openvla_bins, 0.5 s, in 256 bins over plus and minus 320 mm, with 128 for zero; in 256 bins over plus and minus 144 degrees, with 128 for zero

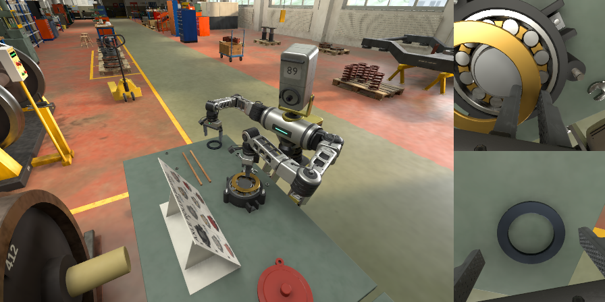R -89 -92 1349, 0 82 57, -81 -33 48, 110. L 103 104 1005, 0 82 58, 27 -56 78, 20. Base. Camera 774, 0 -82 -58

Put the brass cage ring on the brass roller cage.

128 128 128 128 128 128 255 127 130 137 128 128 128 32 128 128 128
